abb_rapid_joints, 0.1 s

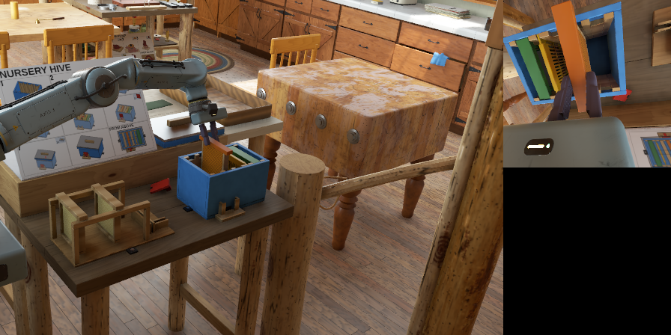R joints -15 71 -23 30 -37 99 -111, 775 30 200, 2 -47 -88, -100 1 -3, 21. Torso joints 580. Base. Camera -177 -1152 852, 63 65 -43, 75 -65 10
MoveAbsJ [-14.8,71.4,-22.8,30.1,-37.0,99.0,-111.5], vmax, fine, tool0;
g_MoveTo 21.4;
Set_torso [580.1];
Set_base [0.0,0.0,0.0];

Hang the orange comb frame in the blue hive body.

MoveAbsJ [-14.4,74.2,-22.7,28.0,-37.3,99.6,-111.6], vmax, fine, tool0;
g_MoveTo 0.0;
Set_base [0.0,-0.2,0.0];
